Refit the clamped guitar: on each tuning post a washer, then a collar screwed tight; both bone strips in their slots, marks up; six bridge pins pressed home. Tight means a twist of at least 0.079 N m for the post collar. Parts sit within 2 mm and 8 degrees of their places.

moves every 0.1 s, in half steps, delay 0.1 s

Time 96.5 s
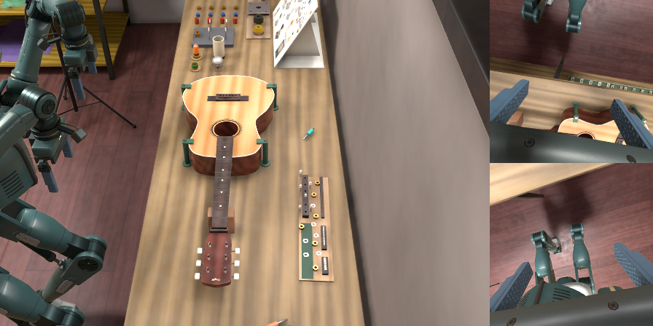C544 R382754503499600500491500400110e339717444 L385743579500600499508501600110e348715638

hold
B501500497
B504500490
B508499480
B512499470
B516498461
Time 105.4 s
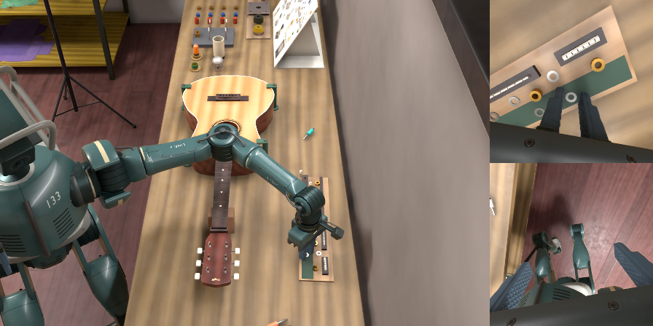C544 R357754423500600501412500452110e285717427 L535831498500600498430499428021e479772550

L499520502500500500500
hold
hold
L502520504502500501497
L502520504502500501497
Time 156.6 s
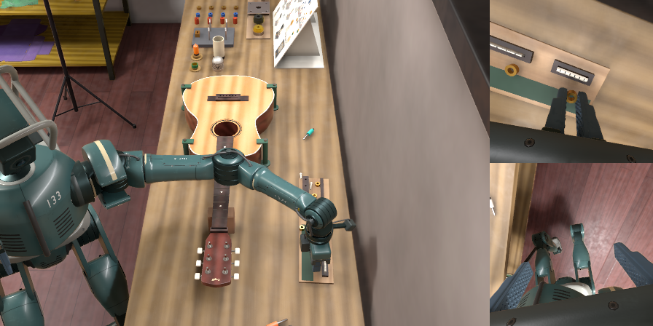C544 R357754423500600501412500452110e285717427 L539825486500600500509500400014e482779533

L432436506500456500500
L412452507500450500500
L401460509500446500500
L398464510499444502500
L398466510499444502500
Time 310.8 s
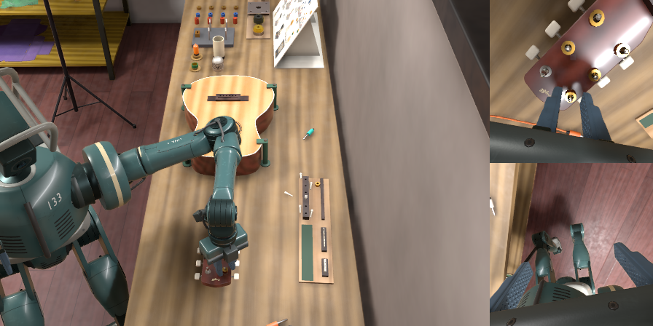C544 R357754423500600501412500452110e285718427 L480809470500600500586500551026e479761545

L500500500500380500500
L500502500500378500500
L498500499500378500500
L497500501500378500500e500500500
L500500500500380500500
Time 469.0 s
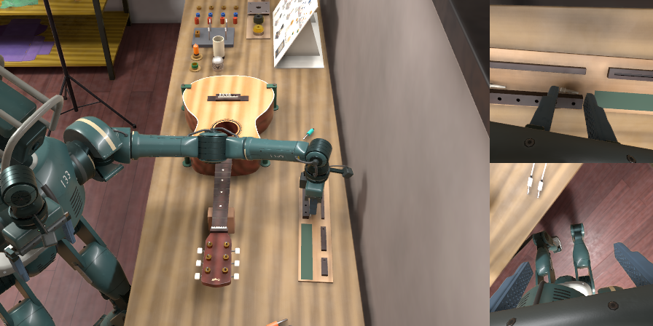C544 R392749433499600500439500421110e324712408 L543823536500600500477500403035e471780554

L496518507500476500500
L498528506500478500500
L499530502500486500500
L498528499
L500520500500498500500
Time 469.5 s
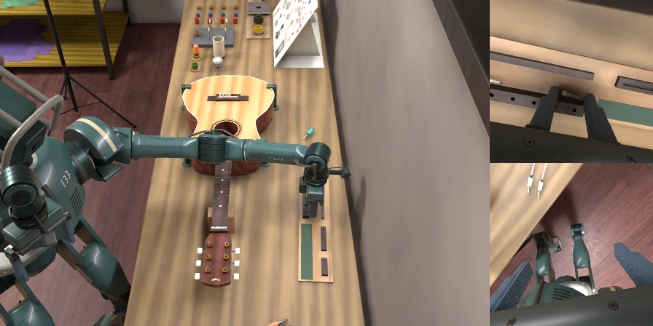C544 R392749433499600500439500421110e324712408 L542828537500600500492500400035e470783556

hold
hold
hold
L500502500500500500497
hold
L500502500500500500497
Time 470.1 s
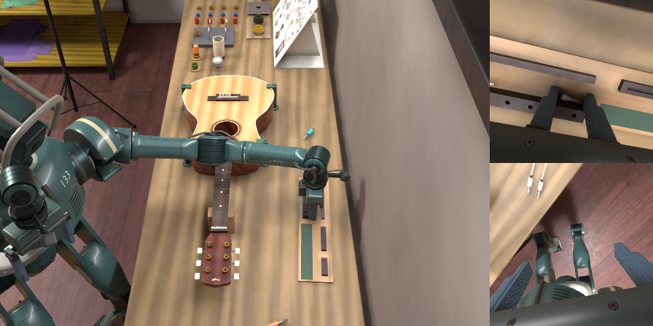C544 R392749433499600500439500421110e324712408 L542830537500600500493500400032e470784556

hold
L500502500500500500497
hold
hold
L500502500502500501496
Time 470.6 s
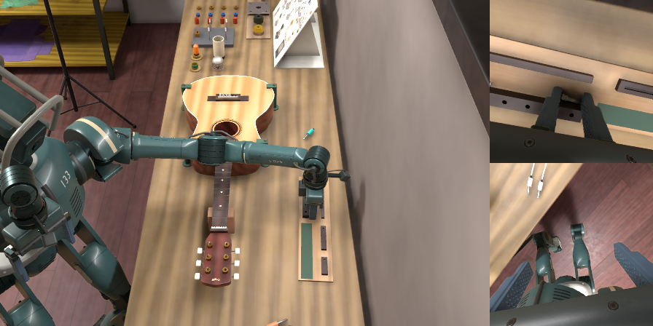C544 R392749433499600500439500421110e324712408 L542831537500600500493500400028e470785556

L500502500502500501509
hold
hold
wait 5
L500486500
L496470502
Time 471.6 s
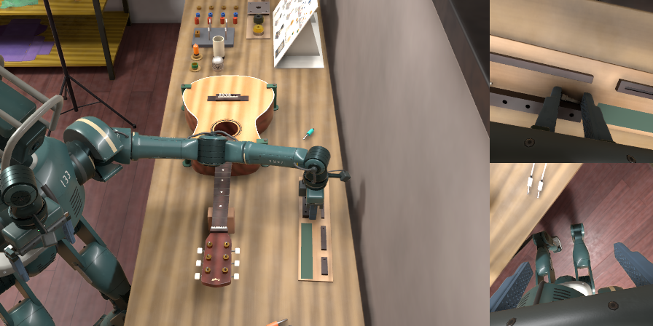C544 R392749433499600500439500421110e324712408 L542830537500600500493500400028e470784556

L475462505498500499500
L452468512
L439486517
L435502515
L449514512
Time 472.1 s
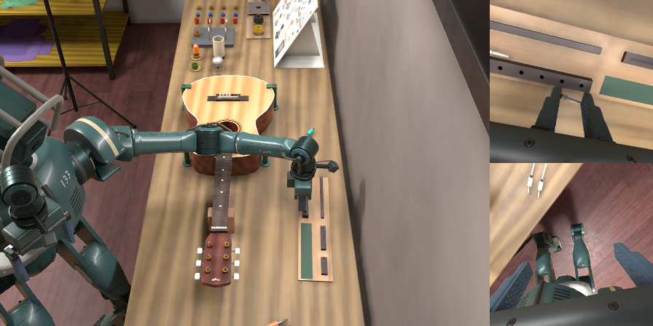C544 R392749434499600500439500421110e324712408 L532824539501600500493500400028e467787569

L470518506
L487514501
hold
hold
L500514500
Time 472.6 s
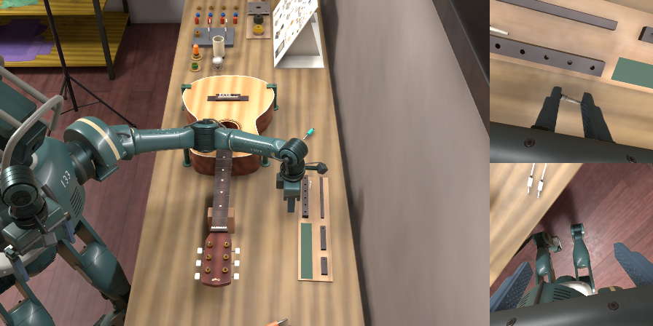C544 R392749433499600500439500421110e324712408 L526827540500600500493500400028e463790577

L500526500
L499528502
L500520500
L500510500
hold
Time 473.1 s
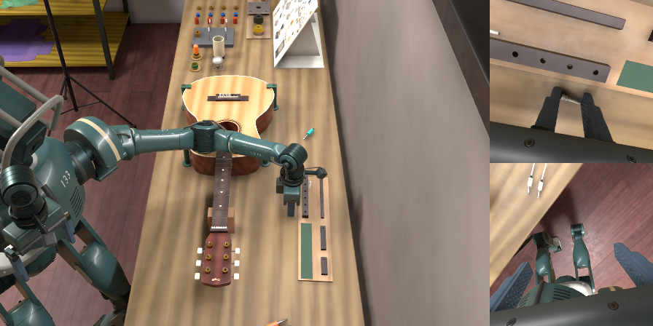C544 R392749433499600500439500421110e324712408 L526832540500600500493500400028e463792578

hold
L500502500
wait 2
L500502500500500500510
L500500500500500500507
hold
L500498500
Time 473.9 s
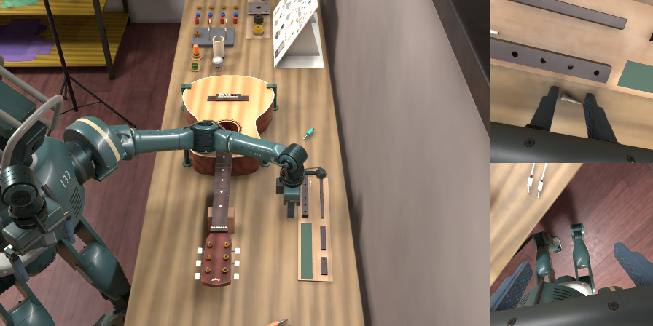C544 R392749434499600500439500421110e324712408 L526832541500600500493500400035e463792578

L500488500
L502476501
L502466501
L500464500
L500476500
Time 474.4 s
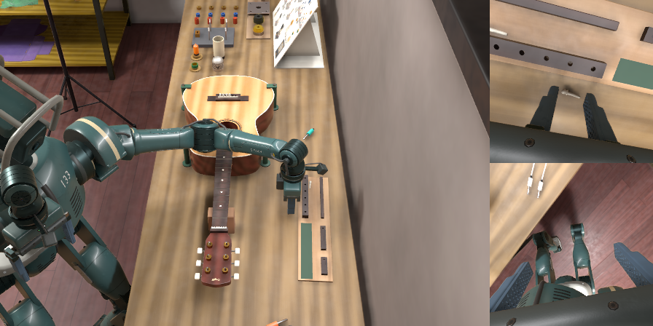C544 R392749433499600500439500421110e324712408 L527828541500600500493500400035e463791578

hold
L500500500
hold
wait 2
L501500498e501484506
Le501476510
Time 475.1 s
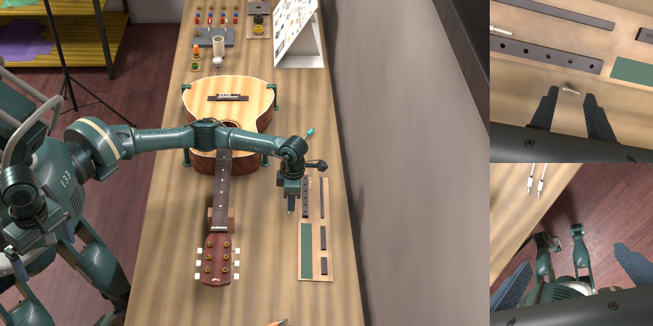C544 R392749433499600500439500421110e324712408 L526825541500600500493500400035e464790577

L500498500e502472511
Le500476512
hold
Le499490504
hold
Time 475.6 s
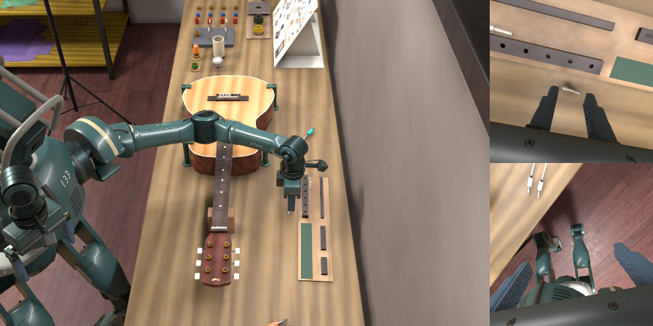C544 R392749433499600500439500421110e324712408 L526825541500600500493500400035e464784580

hold
hold
L500496500502462501482
L499492502502424501500
L499494504501408498500
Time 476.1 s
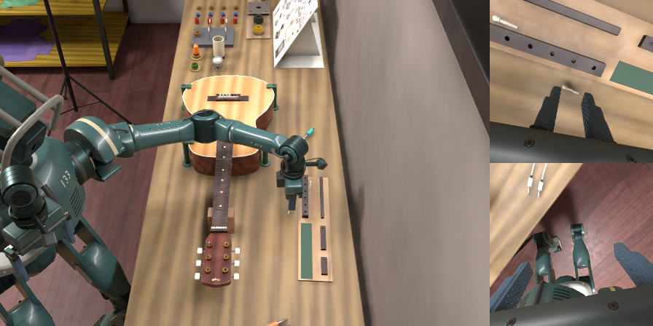C544 R392749433499600500439500421110e324712408 L526824540500600500512500401025e464783580

L498500506501406498500
L498506506500406500500
L498508506500406500500
L499510504501406498500
L498510503501416498500
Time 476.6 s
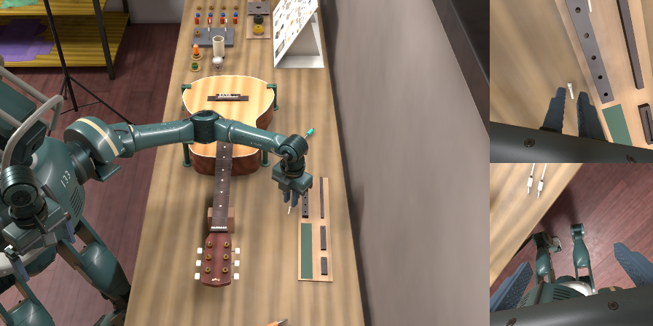C544 R392749433499600500439500421110e324712408 L526825542499600500578501437017e464784580

L499506502500446500500
hold
L500500500500496500500
hold
hold
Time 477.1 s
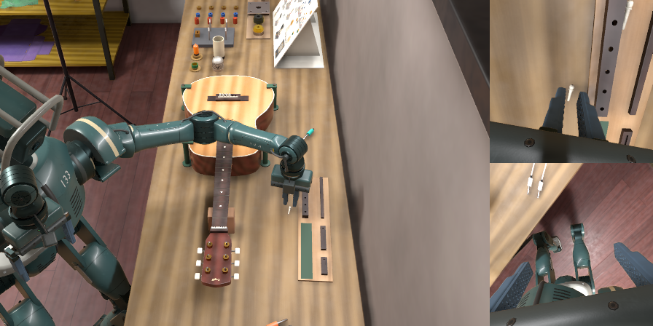C544 R392749433499600500439500421110e324712408 L526826542500600500596501474017e463785581

L500512500500500500497
L499522502
L499526502
L502522501
L500518500
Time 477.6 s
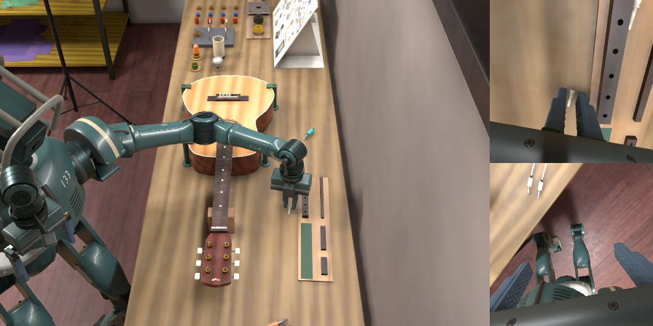C544 R392749433499600500439500421110e324712408 L526829542500600501596501474014e463786581

L500514500
hold
L500502500
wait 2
L500502500500500500486
L500500500
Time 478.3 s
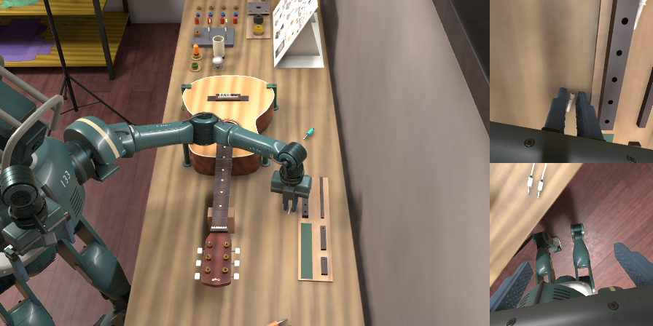C544 R392749433499600500439500421110e324712408 L526832543500600500596500474014e463787581

hold
hold
hold
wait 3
L500480500
L499456502500502500500
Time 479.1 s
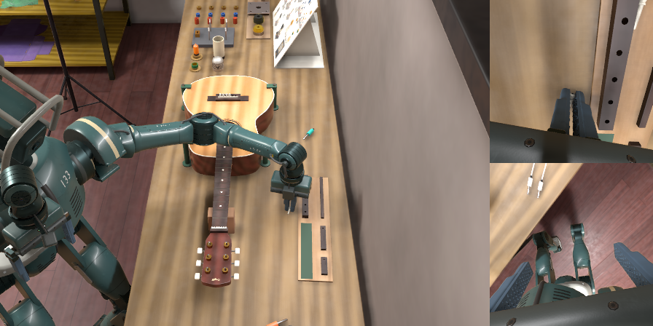C544 R392749433499600500439500421110e324712408 L526832543500600500596501474006e463787581

L498430511500510500500
L494416524500522500500
L485420552500536500500
L477436576500548500500
L473446592499554502500
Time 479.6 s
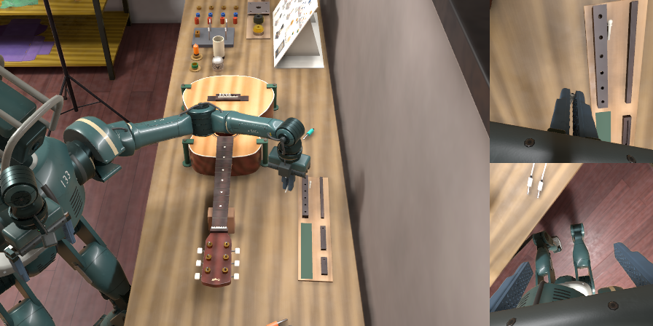C544 R392749433499600500439500421110e324712408 L523813550500600500589500455006e462781585

L472452594501554503500
L471456596502556501500
L471462596500556500500
L469466599500554500500
L470472600502554501500
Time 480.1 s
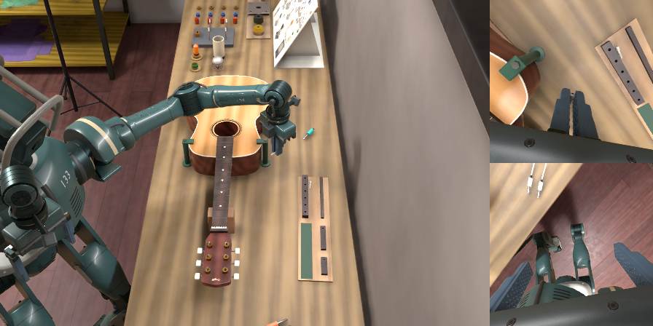C544 R392749433499600500439500421110e324712408 L517803573500600500560500420006e452774600

L469480602502556501500
L470490600501554503500
L470502593501550503500
L475514579500544500500
L485522552500534500500
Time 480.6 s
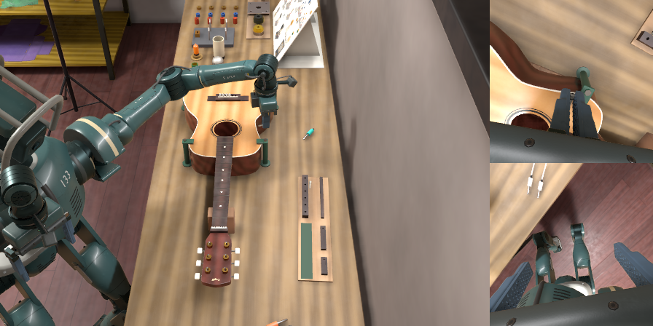C544 R392749433499600500439500421110e324712408 L508799602500600500512500401006e439767612

L492524526500522500500
L499516509
hold
hold
hold
L498506503500502486507e467492517
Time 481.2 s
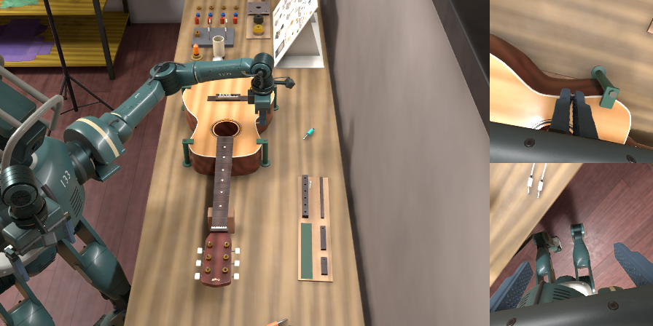C544 R392749433499600500439500421110e324712408 L506803607500600500499500400006e434765615

L495512508501502469500
L493510514500500464500
L499506516498500463500
L502506518498502463500e430496523
L502506518498502463500e432504520
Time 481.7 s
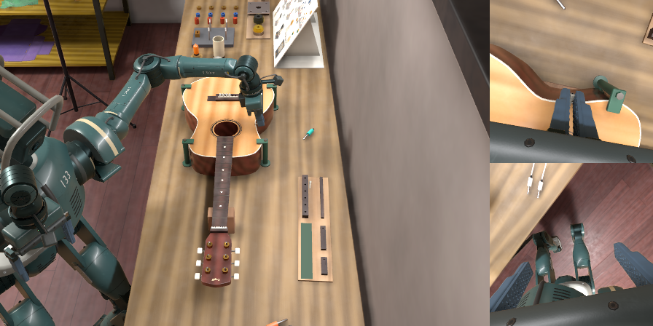C544 R392749433499600500439500421110e324712408 L506805610524597500498501400007e419761621

L501506517500500464500e434508517
L501506517500500464500
L501506513500502464500
L502506511498502463500
L501504510498500463500
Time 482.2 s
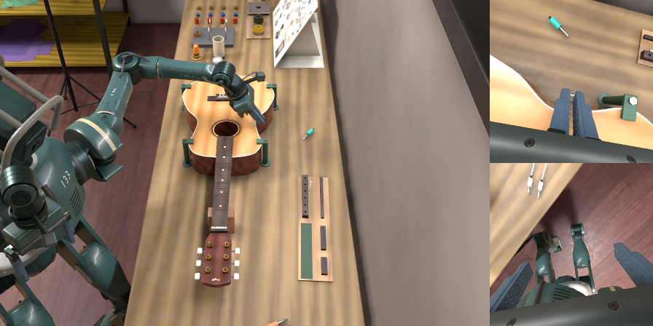C544 R392749433499600500439500421110e324712408 L506807614555584499498501400007e402763625

L502504508500500464500
L501504506500500464500
L502506504499502466500
L498506503500502478500
L494508501500500493500
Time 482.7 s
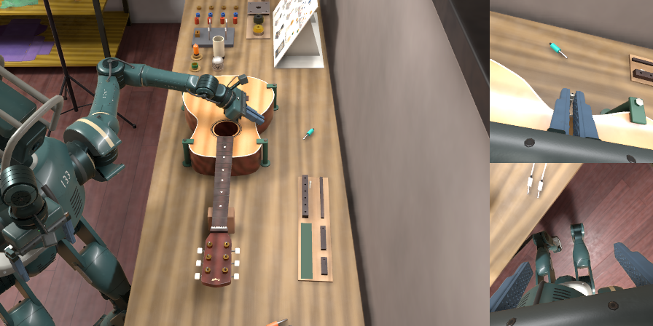C544 R392749433499600500439500421110e324712408 L507809616579561499498500400007e389768626

L491504499
L487500501
L484496502e487504498
L486496500
L484496499
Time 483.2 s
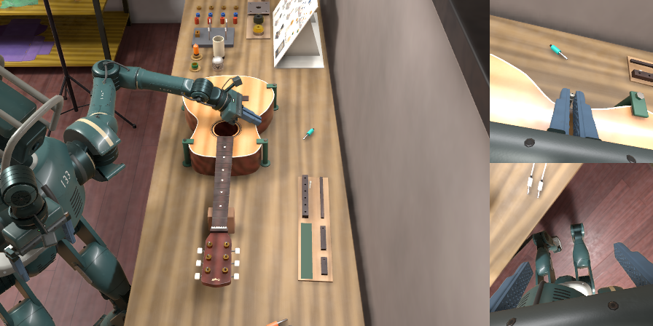C544 R392748433499600500439500421110e324712408 L504810616581558499498500400007e386770626

L481498500499500504500
L486500500501500517500
L492502502501500532500
L494504501501498539500
L494504501501498539500
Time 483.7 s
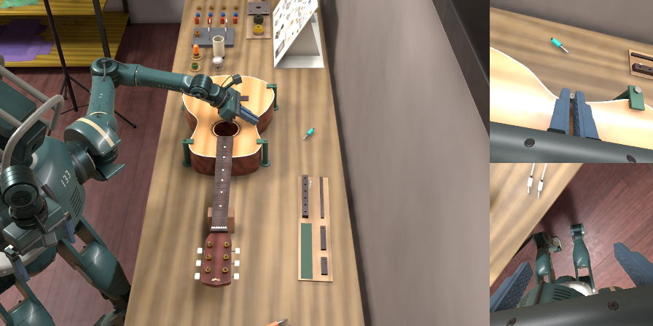C544 R392749433499600500439500421110e324712408 L502809616577564499498500400007e386766626

L493504500501500539500
L493502500501500539500
L493502500501498539500
L493502500501498539500
L493504500500500540500
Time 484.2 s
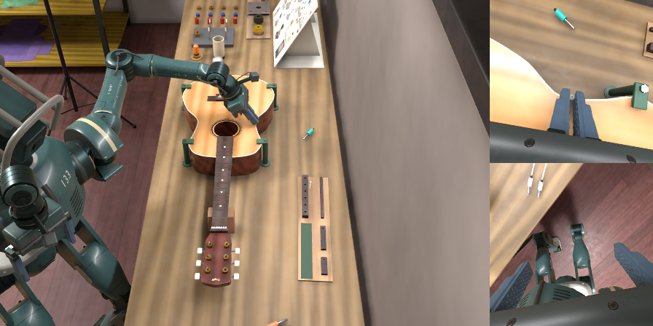C544 R392749433499600500439500421110e324712408 L501809616552585499498500400007e400759625

L493504500500500540500e565498488
L493504500501500539500
L493502500501500539500
L493502500501500539500
L490502501501498539500
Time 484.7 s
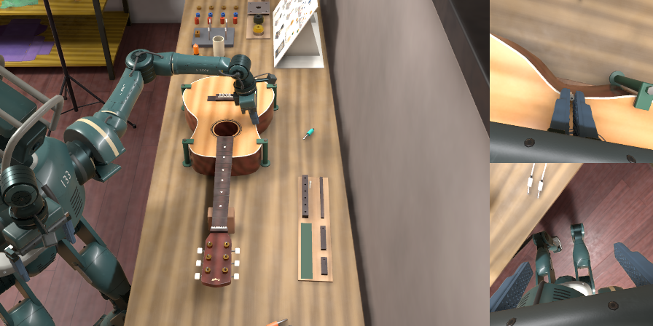C544 R392749433499600500439500421110e324712408 L501809616518598500498500400007e417758622

L490502501501498524500
L490502501500500512500
hold
L491500499
L500498500
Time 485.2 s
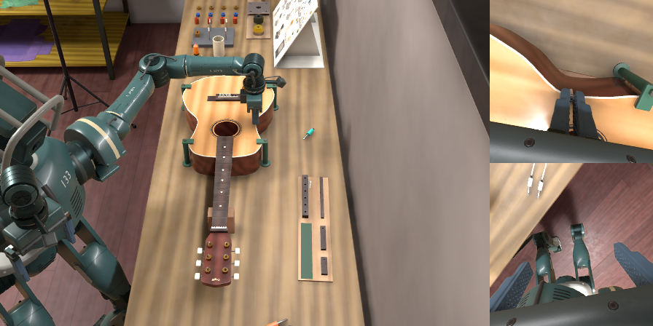C544 R392749433499600500439500421110e324712408 L501809616502600500498500400006e425760619

L507498500
L508498498
hold
hold
hold
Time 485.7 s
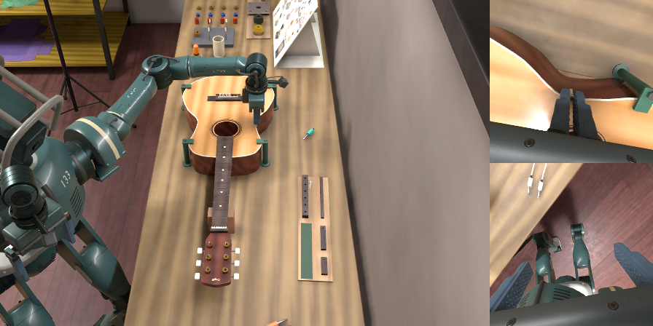C544 R392749433499600500439500421110e324712408 L502809616500600500498500400006e427761618

L500482500
L498462503
L489446521
L475442541
L463462564e471492512
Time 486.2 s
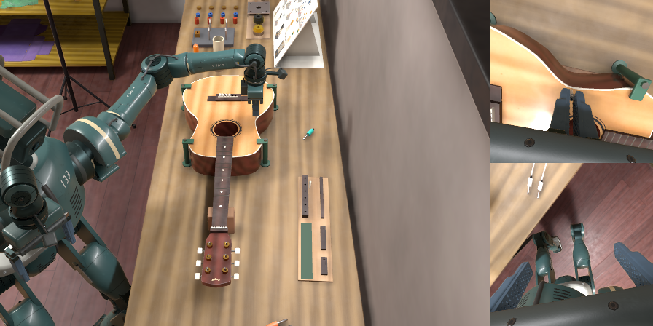C544 R392749433499600500439500421110e324712408 L500800619500600500498500400006e427760618

L452486581e461490515
L449498589e457490515
L448500590502500501500e464494512
L452502581
L459506571
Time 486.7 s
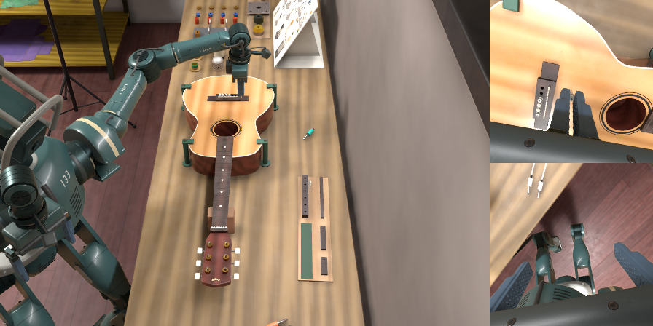C544 R392749433499600500439500421110e324712408 L489797638500600500498500400006e418757621

L470508550
L482512531
hold
L498502503
L500500500
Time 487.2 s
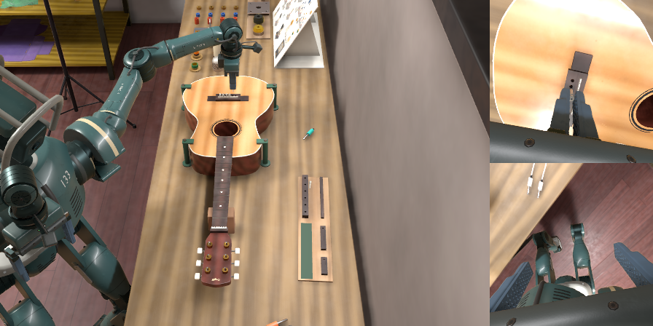C544 R392749433499600500439500421110e324712408 L482800650500600500498500400006e414757622

hold
L500502500
L498510499
L498518499
L498522499
L500522500
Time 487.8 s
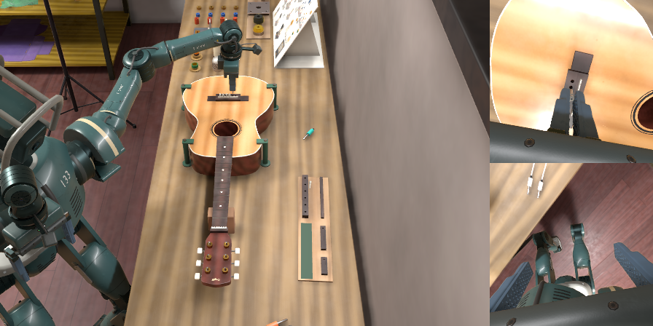C544 R392749433499600500439500421110e324712408 L482801650500600500498500400006e413757623

L497520501
L497518501
L500510500
hold
L500502500
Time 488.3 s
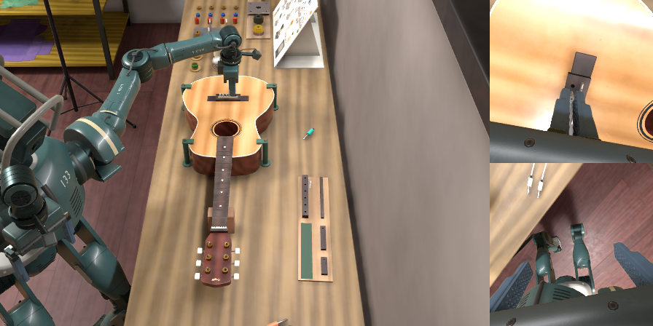C544 R392749433499600500439500421110e324712408 L482806650500600500498500400006e412758623

hold
L500500500500500500510
L500500500500500500508
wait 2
L502498501
L506488499
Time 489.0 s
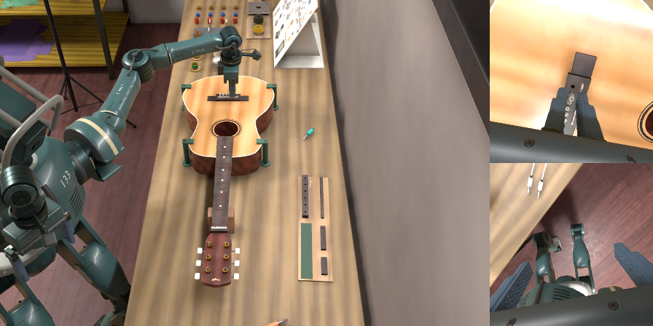C544 R392749433499600500439500421110e324712408 L482807650500600500498500400014e412759623

L508480498
L506486499
hold
hold
L500500500500500500486
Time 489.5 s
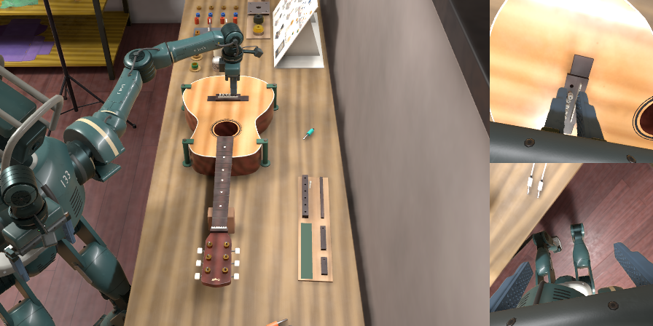C544 R392749433499600500439500421110e324712408 L483804650500600500498500400014e414758622

hold
hold
hold
hold
L500506500
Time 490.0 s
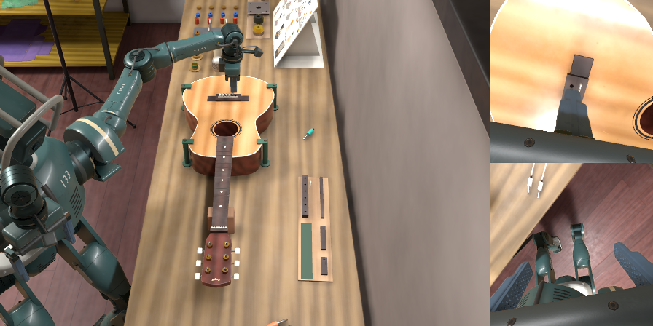C544 R392749433499600500439500421110e324712408 L483804650500600500498500400000e414758622

L499514502
L499518502
L500518500
L502518501
L502516501
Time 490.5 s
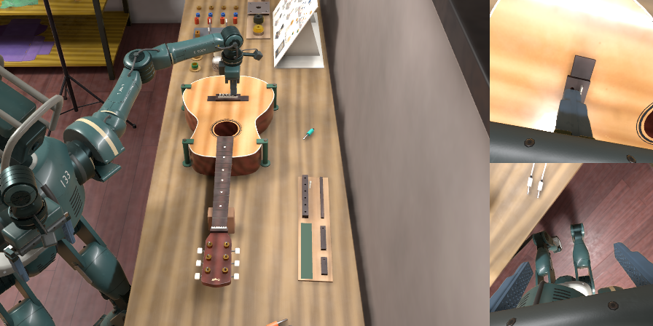C544 R392749433499600500439500421110e324712408 L483807650500600500498500400000e413758623

L502508501
L502498501
L501494498
hold
L500498500
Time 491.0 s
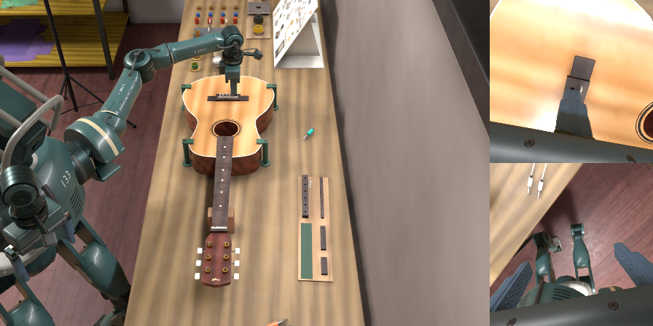C544 R392749433499600500439500421110e324712408 L483806650500600500498500400000e414758623

hold
hold
L507486490500500500535
L516472475e514500497
L537474448e526504493
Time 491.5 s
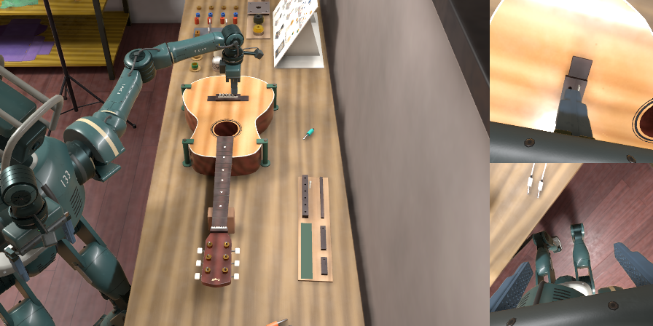C544 R392748434499600500439500421110e324712408 L484804649500600500498500400002e414758622

L554486425
L564496413
L566500410
L566502410498502499500
L564502410
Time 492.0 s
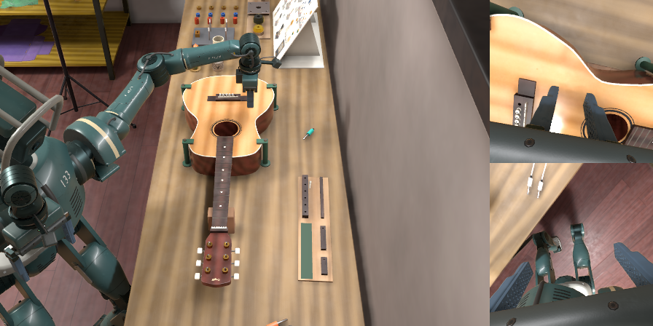C544 R392749433499600500439500421110e324712408 L499801628500600500498500400035e424759619

L564504410
L565506411
L565508411
L564510413500502500500
L564514413
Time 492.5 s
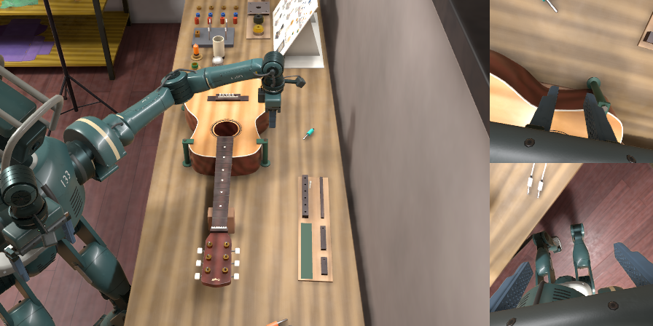C544 R392749433499600500439500421110e324712408 L516802604500600500496500400035e443769609

L562520412e567530427
L562528412
L561534418501502498500
L558548418
L555556423500502500500
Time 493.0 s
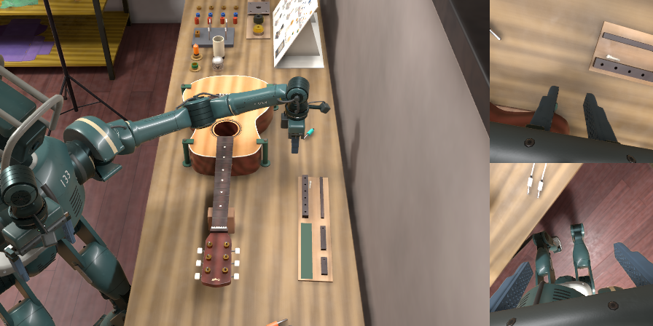C544 R392749433499600500439500421110e324712408 L532809581500600500495500400035e460777589

L549558432
L542554444
L530544462
L517532478
L508516491
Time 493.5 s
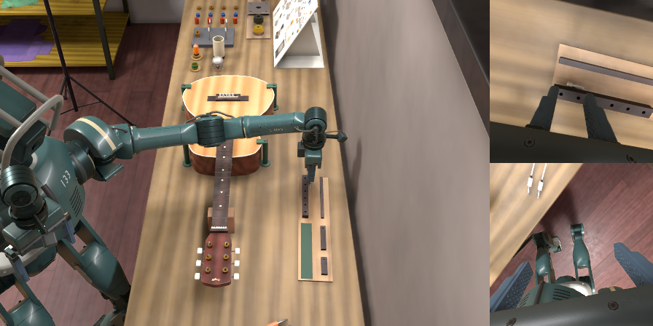C544 R392749433499600500439500421110e324712408 L543822566499600500494500400035e469778569

hold
hold
L500500500500502500500
hold
L500500500
L500502500
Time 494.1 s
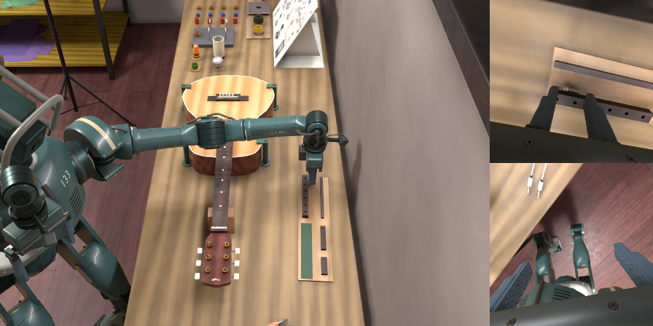C544 R392749433499600500439500421110e324712408 L544823566500600500494500400035e469778566

L500512500
L501526498
L501530498
L501530498
L500522500
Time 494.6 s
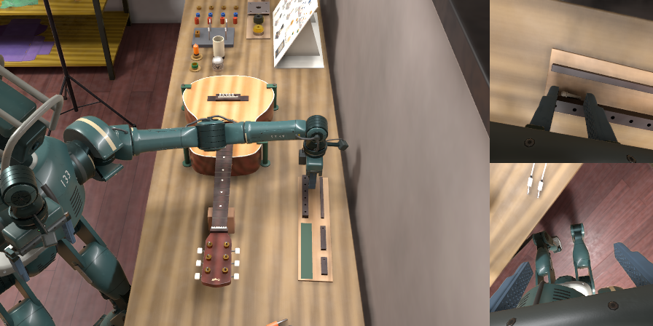C544 R392749433499600500439500421110e324712408 L544828566500600500494500400035e469779566

L500516500
hold
hold
hold
L500502500500500500497
L500500500
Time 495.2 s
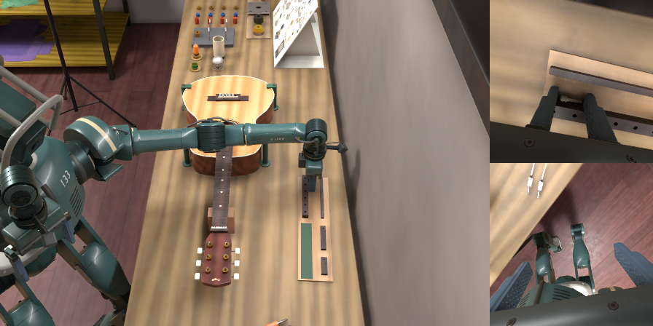C544 R392749433499600500439500421110e324712408 L544831565500600500494500400035e469781566

L500500500500500500497
hold
L500500500500500500497
hold
hold
L500500500500500500496
L500500500500500500509
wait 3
